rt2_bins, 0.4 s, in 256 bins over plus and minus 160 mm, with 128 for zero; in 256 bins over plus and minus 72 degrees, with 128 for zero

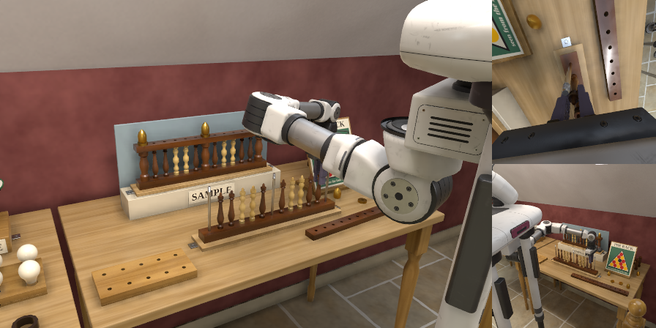R 616 -416 122, 0 0 -100, -92 39 0, 16. Base. Camera 81 684 635, 56 -74 -36, -79 -61 3

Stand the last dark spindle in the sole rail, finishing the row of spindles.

0 128 128 128 128 128 128 158 128 128 128
